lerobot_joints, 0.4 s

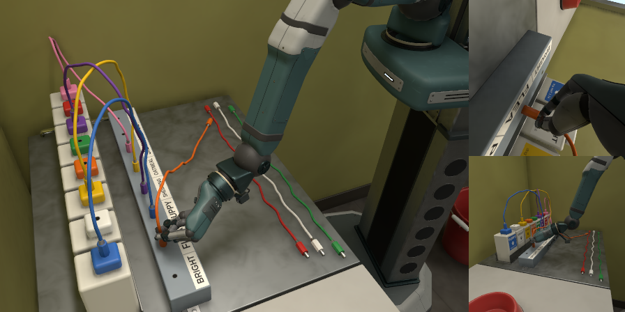R joints -29 69 89 -47 -72, 687 317 87, 87 -17 -46, 20 98 1, 0, tips 14 37 125, 17 51 125, 7 45 63. Torso joints 743. Base. Camera 636 862 726, -13 -76 -64, -99 16 1
{"j1.pos": -29.1, "j2.pos": 69.3, "j3.pos": 89.3, "j4.pos": -47.4, "j5.pos": -72.0, "grip.pos": 0, "thumb_x.pos": 14.4, "thumb_y.pos": 36.7, "thumb_z.pos": 124.6, "index_x.pos": 16.7, "index_y.pos": 50.6, "index_z.pos": 125.4, "middle_x.pos": 6.7, "middle_y.pos": 45.3, "middle_z.pos": 62.6, "t1.pos": 742.5, "forward.pos": 0.0, "left.pos": 0.0, "turn_left.pos": 0.0}

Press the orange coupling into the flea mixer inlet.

{"j1.pos": -29.1, "j2.pos": 73.2, "j3.pos": 85.8, "j4.pos": -46.8, "j5.pos": -71.9, "grip.pos": 0, "thumb_x.pos": 18.7, "thumb_y.pos": 65.0, "thumb_z.pos": 112.9, "index_x.pos": 22.6, "index_y.pos": 23.1, "index_z.pos": 111.7, "middle_x.pos": 6.7, "middle_y.pos": 44.6, "middle_z.pos": 63.2, "t1.pos": 741.2, "forward.pos": 0.0, "left.pos": 0.0, "turn_left.pos": 0.0}
